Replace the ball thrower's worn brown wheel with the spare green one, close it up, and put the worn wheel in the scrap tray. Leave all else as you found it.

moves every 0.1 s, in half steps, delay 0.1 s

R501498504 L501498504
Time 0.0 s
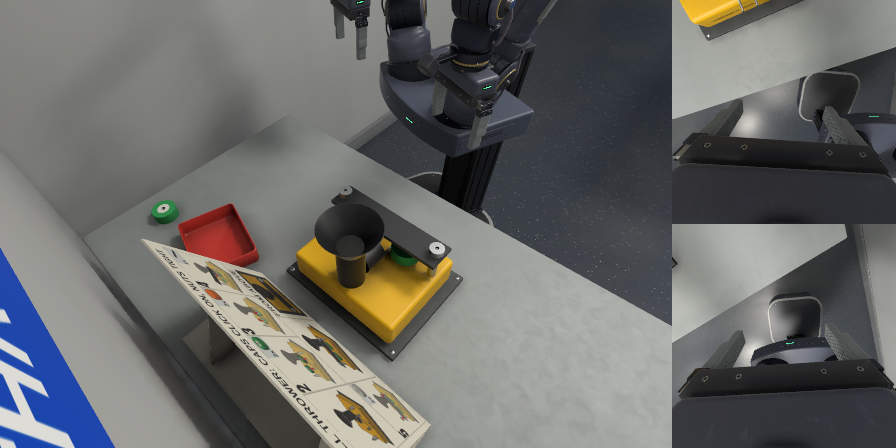C549 R502608480500600500460500592110e525544555 L550616408500600500461500592110e606544461

R501494504 L501494504
R500484502e500484500 L500482502e500484500
R502468502e500466500 L502466502e500466500
R503454504e500456500 L503454504e500456500
R503446504e500458502 L503446504e502458502
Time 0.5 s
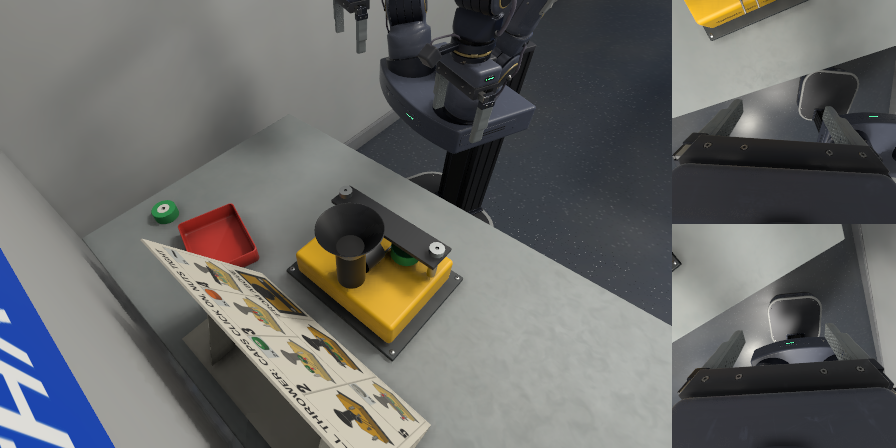C549 R502603480500600500460500592110e525540555 L550611408500600500461500592110e606540461

R501448504e500458500 L501448504e502458502
R500454502e500458500 L501452504e500458500
R500460502e500458500 L500458502e500458500
R502458502e500458500 L500458502e500458500
R503458504e500458500 L502458502e500458500
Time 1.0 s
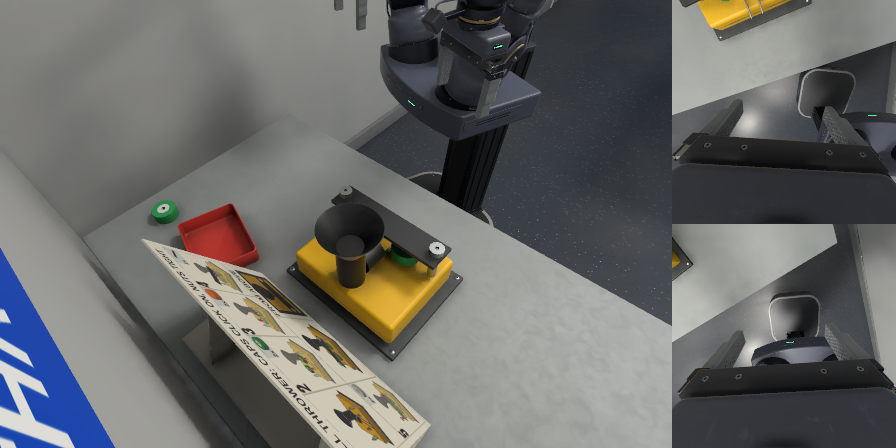C549 R502591480500600500460500592110e525529555 L550599408500600500461500592110e606529462

R501456504e500456502 L503456504e500456500
R501462504e500456500 L503462504e500456500
R501476504e500464500 L501476504e498464498
hold
hold
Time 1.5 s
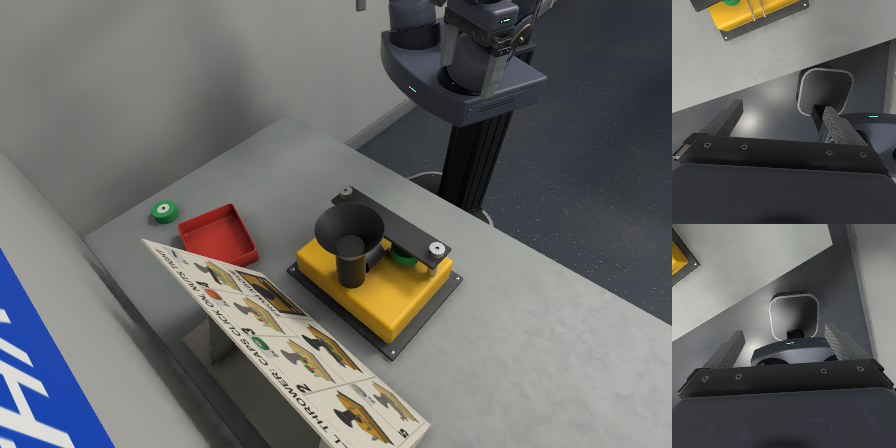C549 R502582480500600500461500592110e525518555 L550590408500600500461500592110e606518461

hold
hold
hold
B501501501
B504505504
B510513508
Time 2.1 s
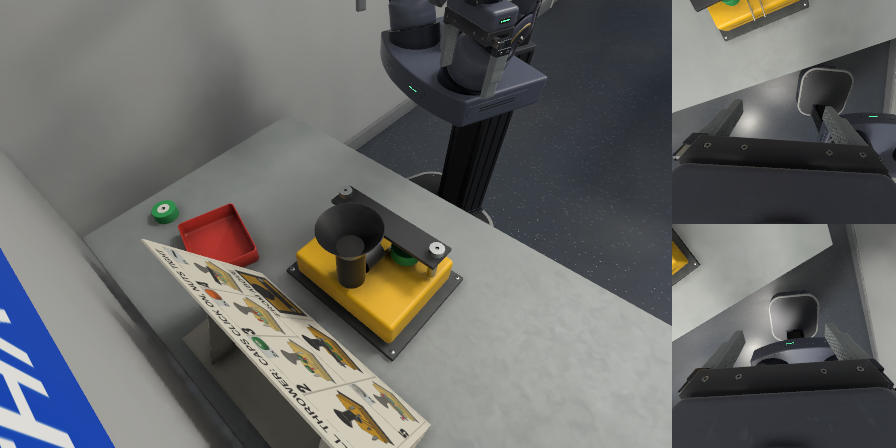C549 R502582480500600500460500592110e525518555 L550590408500600500461500592110e606518461

B516521514
B521528519
B526535523
B531541527
B535546531
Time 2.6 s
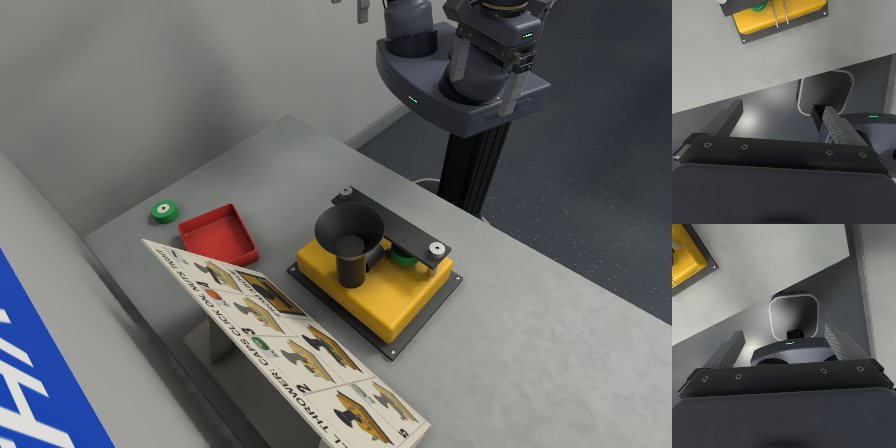C549 R501582462500600500455500589110e521518537 L554590392500600500456500590110e606518448

B538550534
B539552535
B540555536
B542556537
B542556537
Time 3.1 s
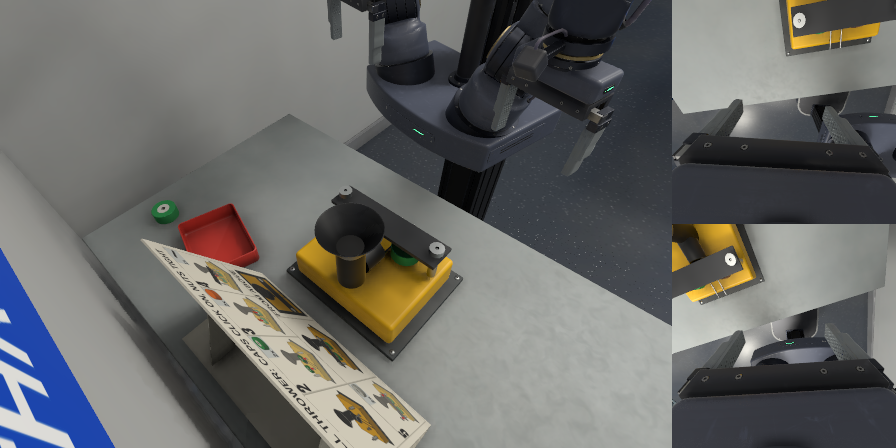C549 R504582419500600500444500583110e514518497 L565590357500600500445500583110e610518419

B540554536
B539554536
B537550533
B533543529
L499494508 B530539526
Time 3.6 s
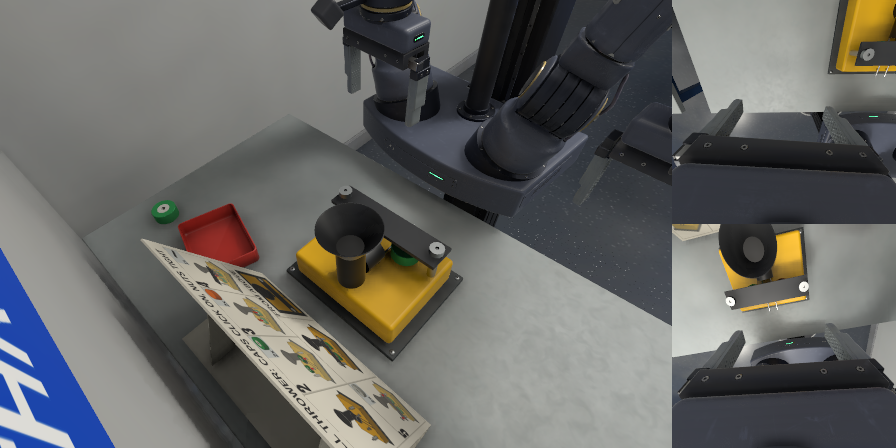C549 R513582374500600501434500575110e512518453 L581591320500600501434500575110e618518389

B524532522
B520526518
B515519513
B508511507
hold
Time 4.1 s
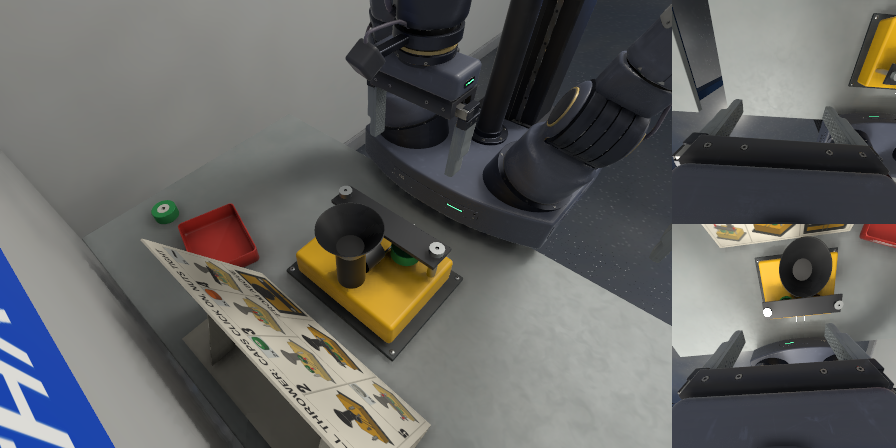C549 R520582350500600500428500570110e513518429 L593590302500600500429500570110e624518373

hold
hold
hold
hold
hold
